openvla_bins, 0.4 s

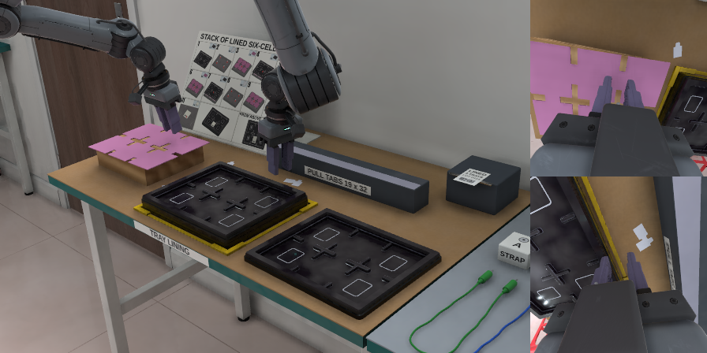R 35 -25 1616, 0 87 50, 81 -29 51, 28. L -243 -131 1798, 21 81 55, 71 26 -66, 24. Base. Camera 732, -7 -90 -42

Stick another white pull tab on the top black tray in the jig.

134 124 155 127 78 106 77 128 128 128 128 128 128 64 128 128 128
